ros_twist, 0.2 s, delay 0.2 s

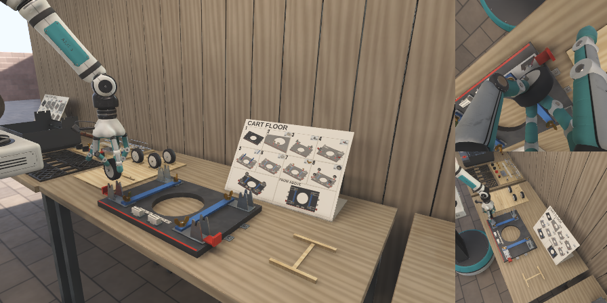R 357 -141 158, 0 0 -100, 100 -1 0, 21, tips 0 -18 145, 95 -31 143, 10 15 145, -10 15 145, -90 -29 145. Base. Camera -150 -1007 464, 77 57 -28, 60 -80 1

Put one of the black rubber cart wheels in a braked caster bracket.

twist: {linear: {x: 0.000, y: -0.003, z: -0.089}, angular: {x: 0.00, y: 0.00, z: 0.00}}
gripper: {position: 0.006}
thumb: {thumb_x: 0.000, thumb_y: 0.000, thumb_z: 0.000}
index: {index_x: 0.000, index_y: 0.000, index_z: 0.000}
middle: {middle_x: 0.000, middle_y: 0.000, middle_z: 0.000}
ring: {ring_x: 0.000, ring_y: 0.000, ring_z: 0.000}
little: {little_x: 0.000, little_y: 0.000, little_z: 0.000}
cmd_vel: {linear: {x: 0.000, y: 0.000}, angular: {z: 0.00}}
